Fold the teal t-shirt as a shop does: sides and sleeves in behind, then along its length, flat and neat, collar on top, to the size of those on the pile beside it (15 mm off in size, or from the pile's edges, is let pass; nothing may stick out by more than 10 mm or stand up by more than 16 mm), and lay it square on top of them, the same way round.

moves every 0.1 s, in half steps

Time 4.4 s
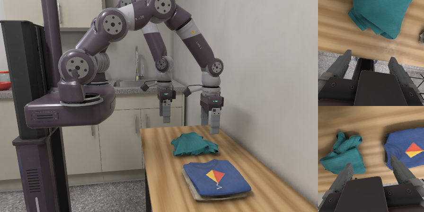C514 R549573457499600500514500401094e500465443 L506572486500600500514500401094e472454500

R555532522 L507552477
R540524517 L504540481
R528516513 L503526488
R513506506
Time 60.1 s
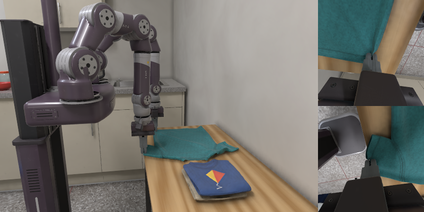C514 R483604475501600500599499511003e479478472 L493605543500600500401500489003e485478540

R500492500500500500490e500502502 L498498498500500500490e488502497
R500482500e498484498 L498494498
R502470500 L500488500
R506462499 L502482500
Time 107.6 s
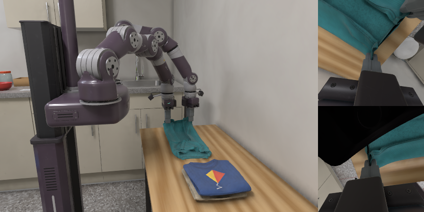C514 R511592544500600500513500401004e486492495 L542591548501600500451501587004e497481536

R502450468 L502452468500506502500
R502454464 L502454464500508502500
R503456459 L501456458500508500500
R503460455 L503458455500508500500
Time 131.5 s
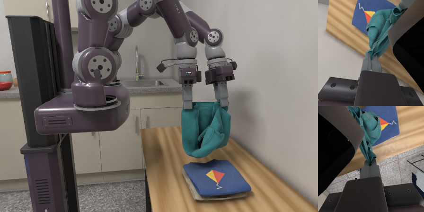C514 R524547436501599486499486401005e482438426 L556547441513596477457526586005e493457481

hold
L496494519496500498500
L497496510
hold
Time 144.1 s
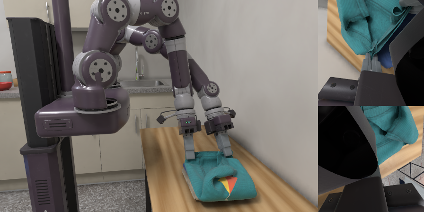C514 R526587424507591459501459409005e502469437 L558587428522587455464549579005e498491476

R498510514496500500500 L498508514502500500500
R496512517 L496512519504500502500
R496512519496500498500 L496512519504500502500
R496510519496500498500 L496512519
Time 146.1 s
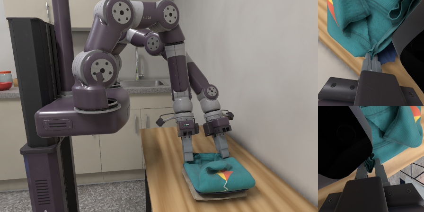C514 R525591429507591459502459409022e503473441 L557591434520588458462547580005e499492478

R498498504508500501500
R497498504508500501500
hold
hold
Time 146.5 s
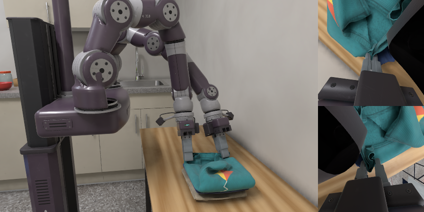C514 R525591429506593463502463407022e503471439 L557591434520588458462547580005e499492478

hold
R499500506502500502500
R497502512506500501500
R496504519510500501500
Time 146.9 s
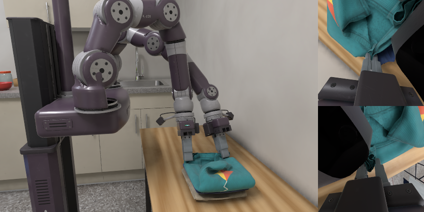C514 R524591431506594466502466406022e503471439 L557591434520588458462547580005e499492478

R495504525514500502500
R494502531517500504500
R494500535519500504500
R494498535519500504500 L498498500
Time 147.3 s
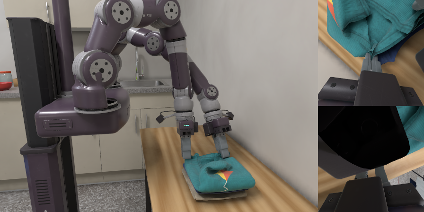C514 R524592437504597477503477403022e503470440 L557591434520588458462547580005e499492478

R493492529519500504500
R490474519518500502500
R489456511516502500500
R490450501512502501500
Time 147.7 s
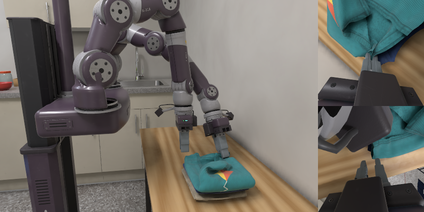C514 R522586441502599489502489401022e502464437 L557591434520588458462547580005e499492478

R493452493508500501500
R498454484
R499454478504500502500
R500456470504500500500
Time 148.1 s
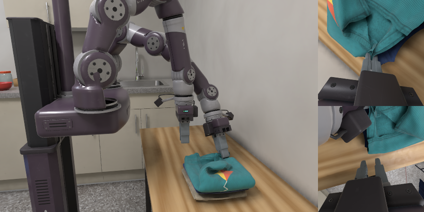C514 R522576437502600494503494400022e499455431 L557591434520588458462547580005e499492478

R500460464504500500500
R501464462504500500500
R503468459504500500500
R503474459504500500500
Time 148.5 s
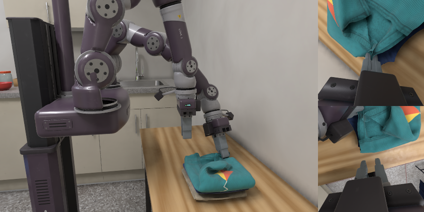C514 R522569429503600498503498400022e495448423 L557591434520588458462547580005e499492478

R501480460504500500500
R501486460502500498500
R501488458502500496500
R501490456503500496500
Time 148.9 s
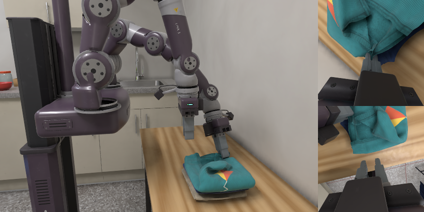C514 R523566420505600501503501400022e493446416 L557591434520588458462547580005e499492478

R500492454503500496500
R500494454
R501496458502500498500
R500496468
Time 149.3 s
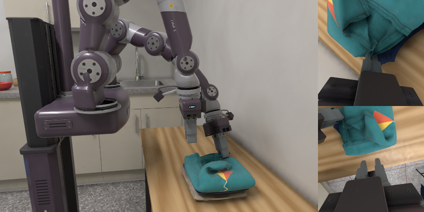C514 R524565411507600504503504400022e492445410 L557591434520588458462547580005e499492478

R499498478500500498500
hold
R498500498
hold
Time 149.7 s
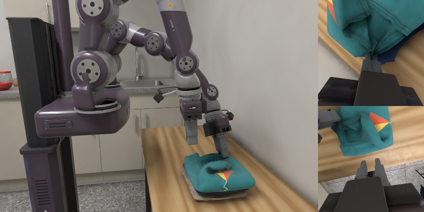C514 R524565409507600504503504400022e491445408 L557591434520588458462547580005e499492478

R498498500
R498498500500500500528
R504498500500496500500
R510500499500490500500
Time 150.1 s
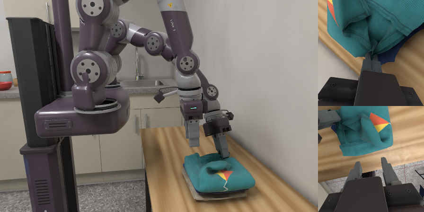C514 R525565409507600504505504400050e492445408 L557591434520588458462547580005e499492478

R520502496498484500500
R525504493496478500500
R532504494496472500500
R535506494496468502500
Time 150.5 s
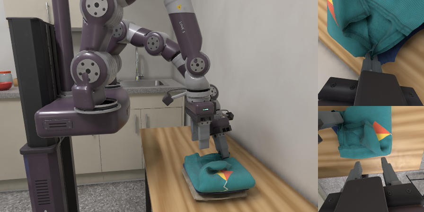C514 R531566408505600503522502403050e495447407 L557591434520588458462547580005e499492478

R535508494496468502500
R536510496496468500500
R534510498498468500500
R532510500498468500500
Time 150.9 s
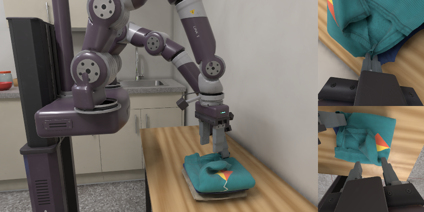C514 R539569406503600503545501411050e502451407 L557591434520588458462547580005e499492478

R532512502496468500500
R533514504496468500500
R531516506498470500500
R531516506498470500500
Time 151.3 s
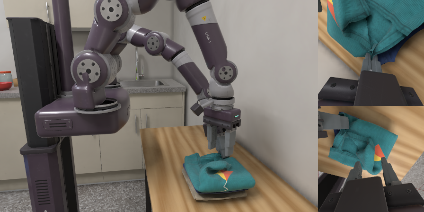C514 R546572407501600502564500423050e508455407 L557591434520588458462547580005e499492478

R529518505498468500500
R527520505498468500500
R525520505498470500500
R523518505498474500500
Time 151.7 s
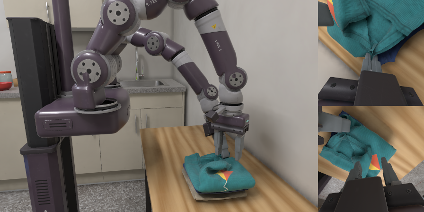C514 R552577408500600500580500440050e513461408 L557591434520588458462547580005e499492478

R517514504498480500500
R510510503498488500500
R504504502500494500500
hold
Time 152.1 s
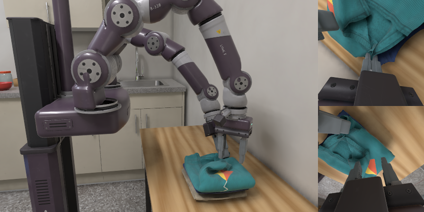C514 R554579408499600500584501446050e516464409 L557591434520588458462547580005e499492478

hold
R498496502
R498498502500500498495
R498502504
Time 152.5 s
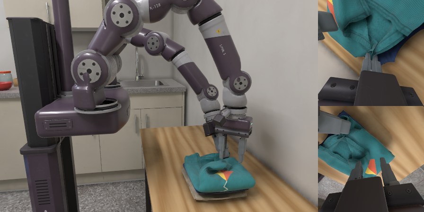C514 R554579408500600500584500446045e516464409 L557591434520588458462547580005e499492478

R499508508
R499514512
R500520514
R499524512
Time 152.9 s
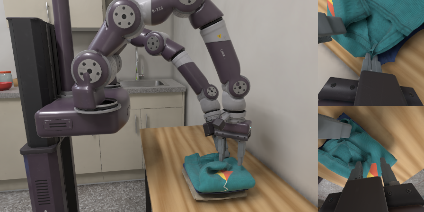C514 R554583410500600500584500446045e517466410 L557591434520588458462547580005e499492478

R497524508
R497524504500500500500
R497524504
R498520502
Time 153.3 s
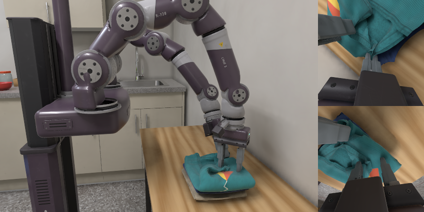C514 R554588411499600500584500446045e520470411 L557591434520588458462547580005e499492478

R498514502
R498506500
hold
hold
hold
